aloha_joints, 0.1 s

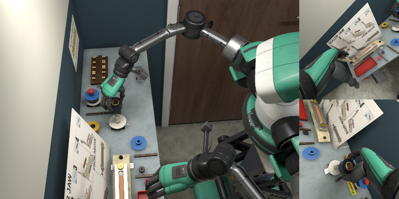R joints 110 53 -96 87 99 -56 -5, 617 -211 133, 1 0 -100, 80 60 0, 49, tips 15 13 124, 24 76 125, 7 77 125, -10 42 56, -22 42 51. L joints 119 65 -74 113 88 -89 39, 482 228 299, 0 0 -100, -99 16 0, 96, tips 15 12 123, 21 -106 124, 4 -106 125, -13 -107 122, -28 -104 102. Torso joints 218. Camera 589 537 1115, -9 -60 -79, -99 16 0
[2.079, 1.142, -1.295, 1.964, 1.535, -1.558, 0.673, 1.00, 0.015, 0.012, 0.123, 0.021, -0.106, 0.124, 0.004, -0.106, 0.125, -0.013, -0.107, 0.122, -0.028, -0.104, 0.102, 1.916, 0.934, -1.680, 1.510, 1.727, -0.971, -0.083, 0.51, 0.015, 0.013, 0.124, 0.024, 0.076, 0.125, 0.007, 0.077, 0.125, -0.010, 0.042, 0.056, -0.022, 0.042, 0.051, 0.218]

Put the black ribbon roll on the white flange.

[2.077, 1.142, -1.296, 1.965, 1.533, -1.555, 0.674, 1.00, 0.015, 0.012, 0.123, 0.021, -0.106, 0.124, 0.004, -0.106, 0.125, -0.013, -0.107, 0.122, -0.028, -0.104, 0.102, 1.924, 0.903, -1.697, 1.510, 1.719, -0.954, -0.053, 0.35, 0.016, 0.035, 0.120, 0.023, 0.065, 0.123, 0.006, 0.066, 0.122, -0.010, 0.043, 0.056, -0.021, 0.041, 0.052, 0.219]
